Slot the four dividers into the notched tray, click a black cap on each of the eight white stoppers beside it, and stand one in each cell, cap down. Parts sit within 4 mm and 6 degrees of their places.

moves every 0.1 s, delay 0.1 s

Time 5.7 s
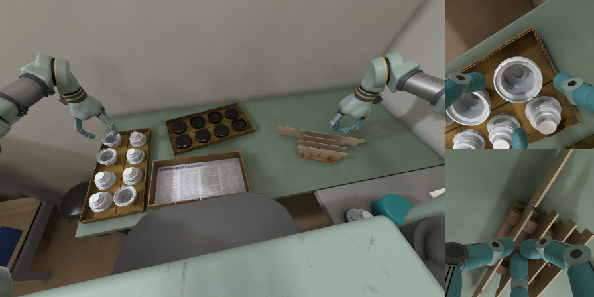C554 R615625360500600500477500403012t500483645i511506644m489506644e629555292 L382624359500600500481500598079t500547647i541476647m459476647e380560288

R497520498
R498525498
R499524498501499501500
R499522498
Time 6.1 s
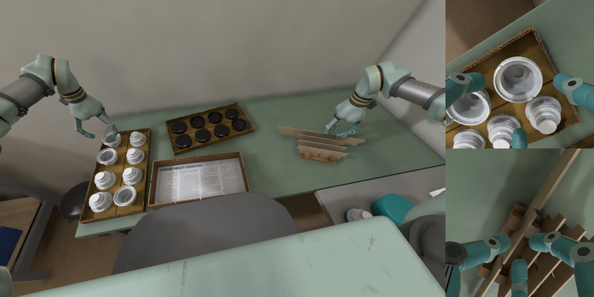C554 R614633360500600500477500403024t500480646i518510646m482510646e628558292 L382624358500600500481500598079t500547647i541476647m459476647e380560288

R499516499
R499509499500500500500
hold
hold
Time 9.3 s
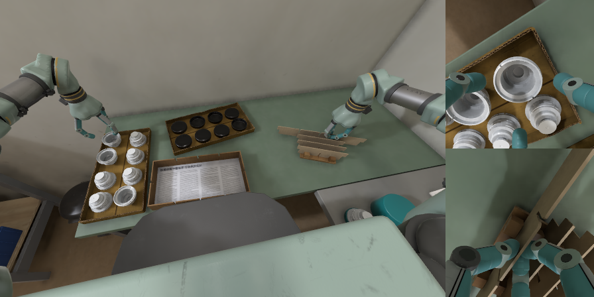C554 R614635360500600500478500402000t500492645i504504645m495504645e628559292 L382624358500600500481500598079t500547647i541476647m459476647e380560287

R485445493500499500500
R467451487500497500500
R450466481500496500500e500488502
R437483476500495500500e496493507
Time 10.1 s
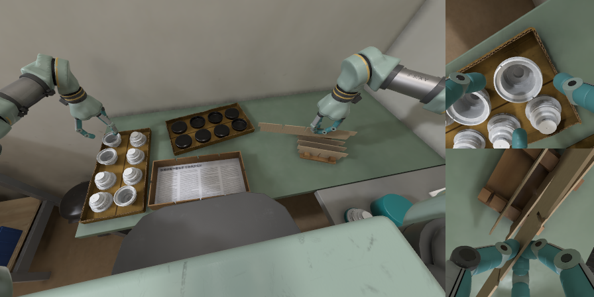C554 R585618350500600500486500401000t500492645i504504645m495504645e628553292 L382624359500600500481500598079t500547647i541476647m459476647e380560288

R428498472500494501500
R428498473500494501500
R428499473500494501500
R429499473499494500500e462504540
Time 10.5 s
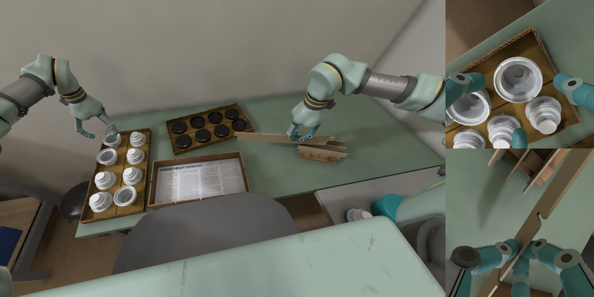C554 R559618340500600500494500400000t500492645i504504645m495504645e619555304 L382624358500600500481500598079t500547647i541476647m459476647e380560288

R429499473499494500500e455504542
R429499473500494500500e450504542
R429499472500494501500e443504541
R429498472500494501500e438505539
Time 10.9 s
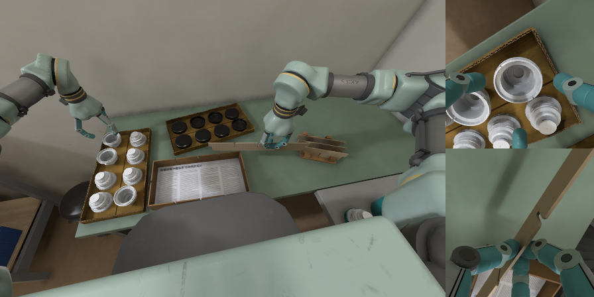C554 R539618333500600500499500400000t500492645i504504645m495504645e609555314 L382624358500600500481500598079t500547647i541476647m459476647e381560287

R429498472500494501500e434507536
R429498473500494501500
R429499473499494501500
R430501473499494500500
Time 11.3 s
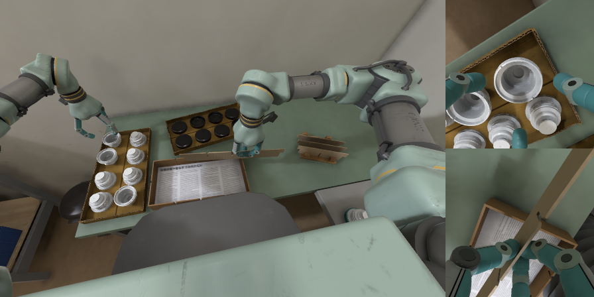C554 R515618325500600500506500400000t500492645i504504645m495504645e588557327 L382624358500600500481500598079t500547647i541476647m459476647e381560287

R431502473500495500500
R441507477500496500500
R455513482500496501500
R474513488
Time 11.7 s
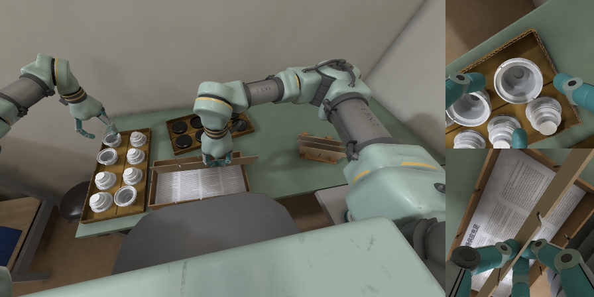C554 R492620316501600499512499401000t500492645i504504645m495504645e560561334 L383625358500600500481500598079t500547647i541476647m459476647e381560287

hold
R497503497
R500500499
hold
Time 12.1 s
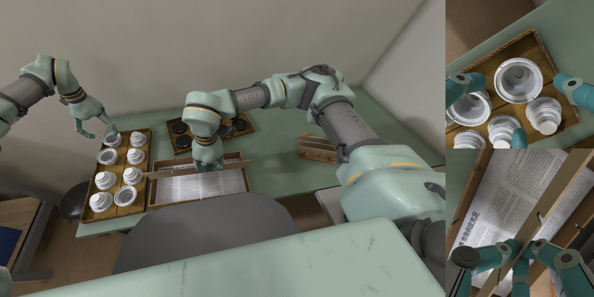C554 R489622315500600499514499401000t500492645i504504645m495504645e556562334 L383625358500600500481500598079t500547647i541476647m459476647e381560287

hold
hold
hold
R503499499
hold
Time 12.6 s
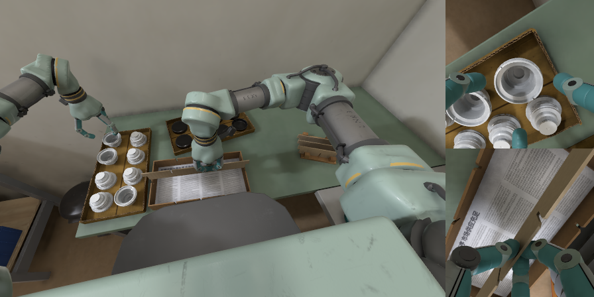C554 R488622315500600499514499401000t500492645i504504645m495504645e556563334 L382625358500600500481500598079t500547647i541476647m459476647e381560287

hold
hold
hold
R501507500
R501514501499500501500
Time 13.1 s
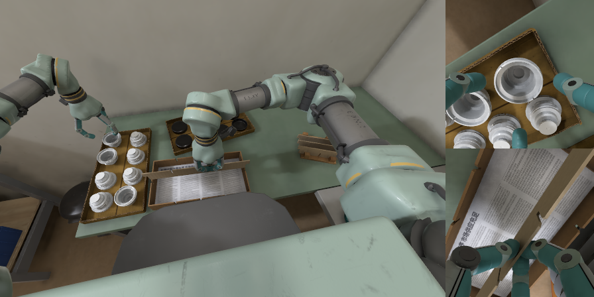C554 R489622315500600499514499401000t500492645i504504645m495504645e557563334 L382625358500600500481500598079t500547647i541476647m459476647e381560287

R501519501
R502520500
R502520499
R502520499
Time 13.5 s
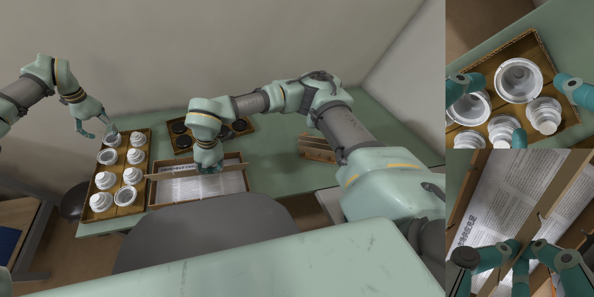C554 R489628315499600498514498401000t500492645i504504645m495504645e557567333 L382625358500600500481500598079t500547647i541476647m459476647e381560287

R501520499
R501520499
R501520499
R501518499
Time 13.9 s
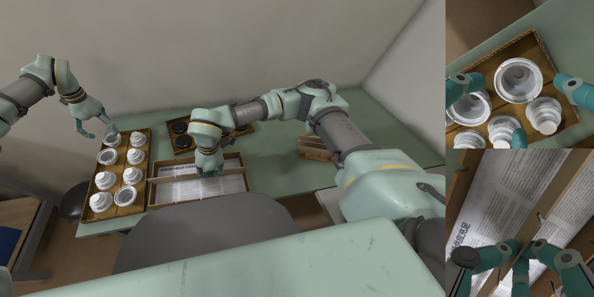C554 R489635315499600498514498401000t500492645i504504645m495504645e558571332 L382625358500600500481500598079t500547647i541476647m459476647e381560287

R501513499
hold
hold
Rt500532475
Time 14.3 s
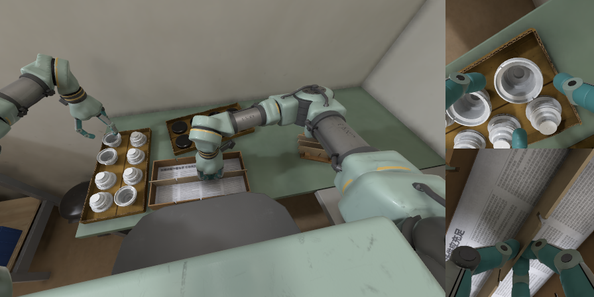C554 R489639315499600498514499401000t500492645i504504645m495504645e558574332 L382625358500600500481500598079t500547647i541476647m459476647e381560288

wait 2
Rt500518489i478486482m522487483
Rt500499500i499500500m501500500
Rt500499500i501501500m499501500
Rt500498500i502501500m498501500
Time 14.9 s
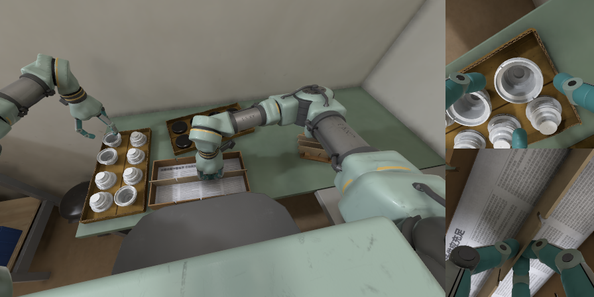C554 R489640315499600498514499401002t500490646i506506646m493506646e558574332 L382625359500600500481500598079t500547647i541476647m459476647e381560288

Rt500497499i502501499m498501499
Rt500492500i508503500m493503500
Rt500489501i511505500m490504501
Rt500493501i510504500
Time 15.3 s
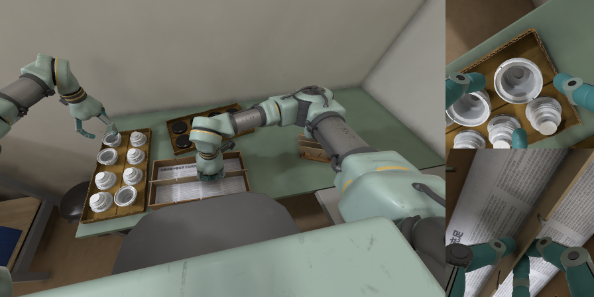C554 R489640315499600498514498401012t500484645i511508646m489508645e558575331 L382625358500600500481500598079t500547647i541476647m459476647e381560287

Ri505502501
hold
R501491499
R501477499
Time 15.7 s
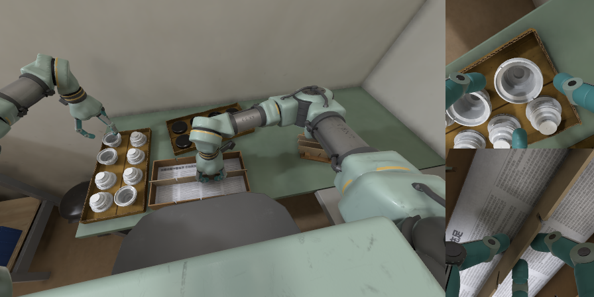C554 R489640315499600498514498401025t500479646i518511647m483511647e558575332 L382625358500600500481500598079t500547647i541476647m459476647e381560287

R507462501
R519452505500501500500
R537457510500503500500
R556472515500505500500
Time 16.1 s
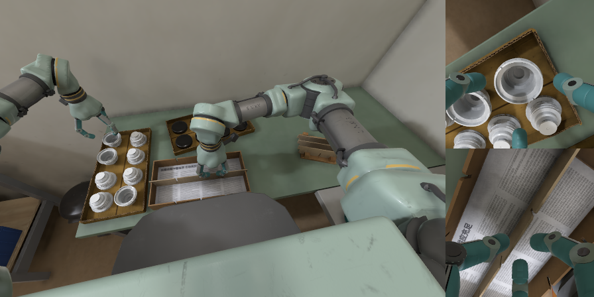C554 R492629316499600498513499401025t500479646i518511647m482511647e560568333 L383625358500600500481500598079t500547647i541476647m459476647e381560287

R569488519500506500500
R575496522500506499500
R577499522500506499500
R577499522500506499500
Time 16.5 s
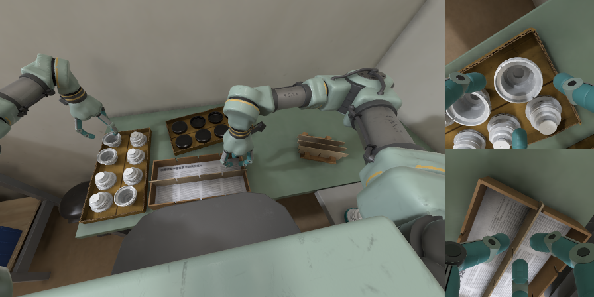C554 R516624324499600499506499400025t500479646i518511647m482511647e587561327 L382624358500600500481500598079t500547647i541476647m459476647e381560287

R577499521500507500500
R577499522500507500500
R577500522500507499500
R577500522501506499500
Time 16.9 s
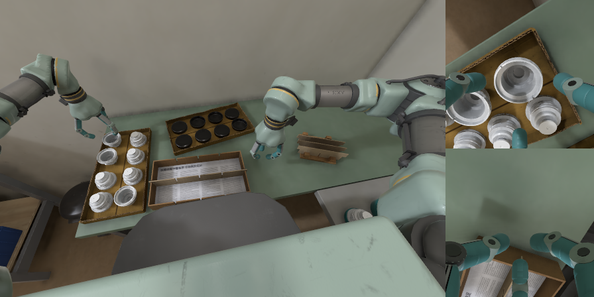C554 R538624330499600498499498400025t500479646i518511647m482511647e605559317 L382624358500600500481500598079t500547647i541476647m459476647e381560287

R576500522501506499500
R576499522501506499500
R576499522500506499500
R576499522501506499500
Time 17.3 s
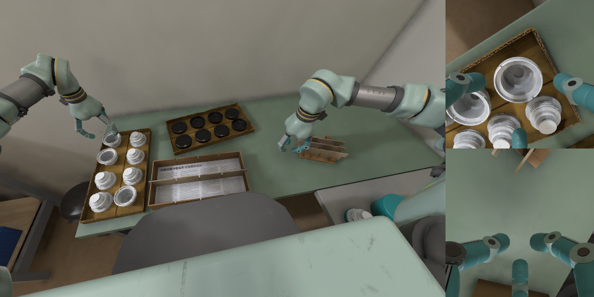C554 R566625339499600499491499400025t500479646i518511647m482511647e624557299 L382624358500600500481500598079t500547647i541476647m459476647e380560288

R576499521501507500500
R576499521501507500500
R576499521501507499500
R575499521500506499500
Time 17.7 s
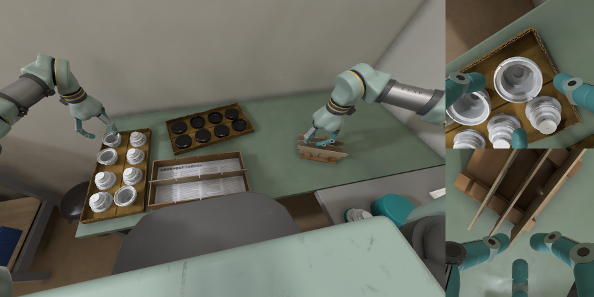C554 R591625346499600499484499401025t500479646i518511647m482511647e631555288 L382624359500600500481500598079t500547647i541476647m459476647e380560288

R568499519500506499500
R555499515
R537499510501503499500
R520499505
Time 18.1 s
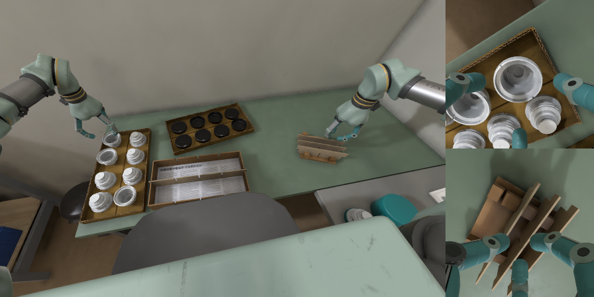C554 R610625352499600499479499402025t500479646i518511647m482511647e632555286 L382624359500600500481500598079t500547647i541476647m459476647e380560288

hold
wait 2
R499498499
hold
hold
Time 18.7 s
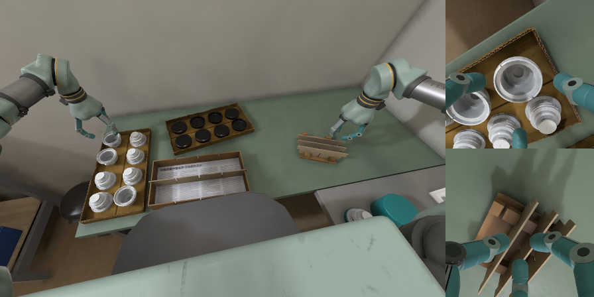C554 R613625353500600500478500402025t500479646i518511647m482511647e632555285 L382624359500600500481500598079t500547647i541476647m459476647e380560288

R498498499
R497497499
hold
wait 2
R499508498
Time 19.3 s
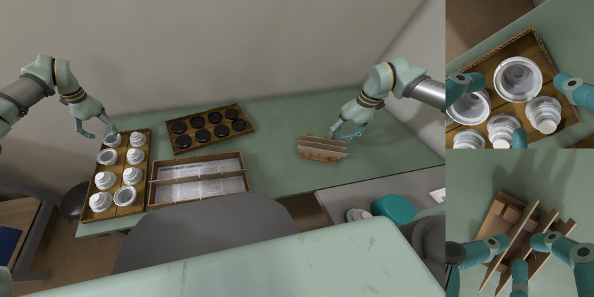C554 R613625353500600500478500402025t500479646i518511647m482511647e632555285 L382624359500600500481500598079t500547647i541476647m459476647e380560288

R498518498
R498525498500501500500
R499527498
R499524499
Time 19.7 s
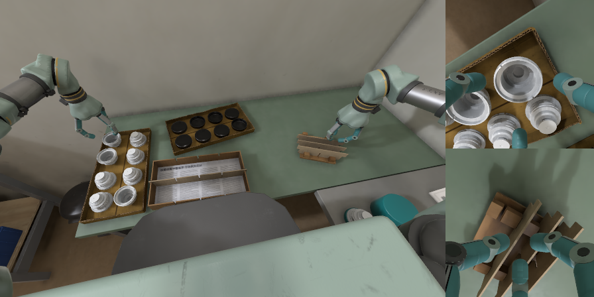C554 R612631353500600500477500403025t500479646i518511647m482511647e632557286 L382624359500600500481500598079t500547647i541476647m459476647e380560288

R499520499
R499513499
hold
R500501498
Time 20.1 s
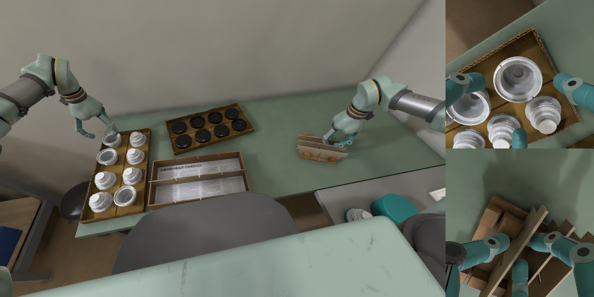C554 R612638353500600500477500403025t500479646i518511647m482511647e631559287 L382624359500600500481500598079t500547647i541476647m459476647e380560288

hold
hold
hold
Rt500503500i496497500m503498500
